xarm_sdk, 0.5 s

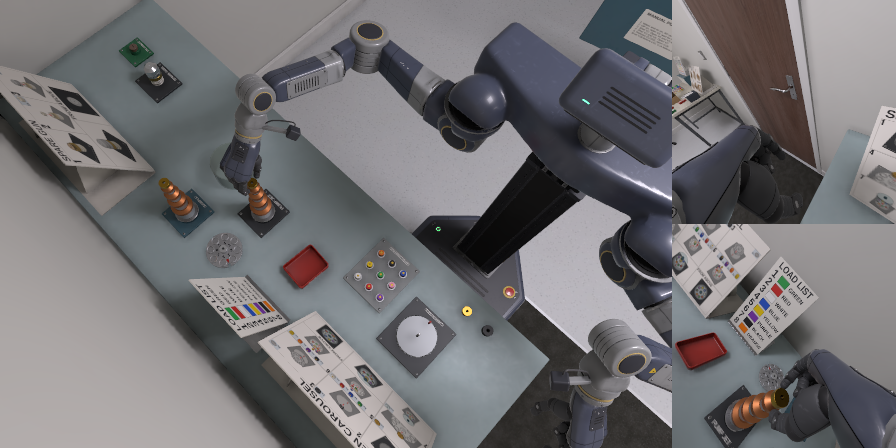R 471 -507 211, 0 0 -100, 95 32 0, 18, tips 15 23 124, 15 70 125, 7 44 74, -10 41 65, -22 39 60. L 442 290 325, 29 -18 -94, -54 -84 0, 32, tips 16 -14 124, 15 -79 125, 6 -43 74, -10 -40 66, -21 -39 59. Base. Camera 671 -17 1300, -23 -24 -94, -71 70 0
right.set_servo_cartesian([471.0, -507.2, 211.3, -179.8, -0.4, 108.9])
right.set_gripper_position(163)
right.move_thumb(14.6, 23.4, 124.2)
right.move_index(14.9, 70.1, 124.9)
right.move_middle(6.6, 43.6, 73.6)
right.move_ring(-10.1, 40.9, 65.2)
right.move_little(-21.6, 38.7, 59.6)
left.set_servo_cartesian([442.4, 289.7, 325.2, -179.7, -20.2, -33.0])
left.set_gripper_position(287)
left.move_thumb(15.5, -13.8, 124.0)
left.move_index(14.6, -79.1, 125.2)
left.move_middle(6.0, -43.5, 74.2)
left.move_ring(-9.8, -40.2, 66.1)
left.move_little(-21.3, -38.7, 59.4)
base.move(0.0, 0.0, 0.0)

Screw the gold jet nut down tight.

right.set_servo_cartesian([471.9, -506.1, 210.6, -180.2, 0.3, 165.5])
right.set_gripper_position(165)
right.move_thumb(14.8, 23.1, 124.2)
right.move_index(15.4, 69.4, 124.7)
right.move_middle(6.5, 43.7, 73.9)
right.move_ring(-10.1, 39.9, 66.1)
right.move_little(-21.3, 38.7, 59.0)
left.set_servo_cartesian([443.0, 289.6, 325.0, -179.8, -20.3, -32.9])
left.set_gripper_position(285)
left.move_thumb(15.6, -13.9, 124.0)
left.move_index(14.6, -79.2, 125.2)
left.move_middle(6.2, -43.3, 73.7)
left.move_ring(-9.8, -40.2, 65.9)
left.move_little(-20.6, -39.0, 59.3)
base.move(0.2, -0.2, 0.0)
